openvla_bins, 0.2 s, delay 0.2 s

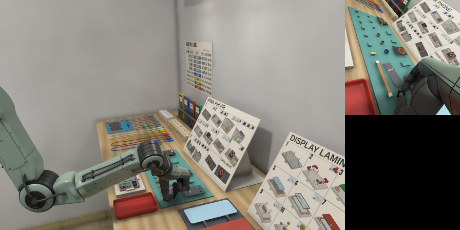R 5 298 1021, 7 95 31, 58 -29 76, 2, tips 22 41 129, 24 70 131, 8 53 83, -13 50 73. Camera 603, -5 -95 -29

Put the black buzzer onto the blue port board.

121 117 131 129 136 130 0 128 128 128 128 128 128 128 128 128 128 128 128
